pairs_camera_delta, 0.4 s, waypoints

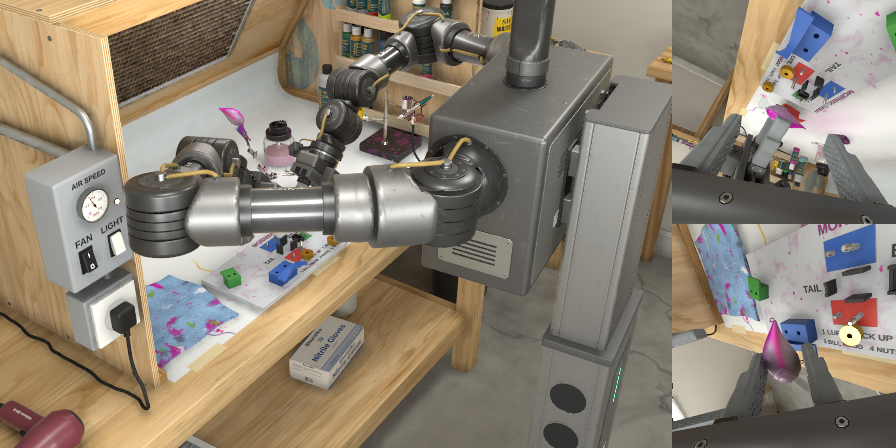R -78 -15 1725, -41 91 -11, 41 29 86, 35. L -115 -20 1643, 36 28 89, -92 -7 39, 81. Base. Camera 1025, -1 -85 -53

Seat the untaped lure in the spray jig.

R: position x=+0 y=+0 z=-1 grip=-2 | L: position x=+8 y=-7 z=+39 rotation rx=+6.3 ry=+8.4 rz=+14.9 grip=+4 | base forward=+0 left=+0 turn_left=+0.0
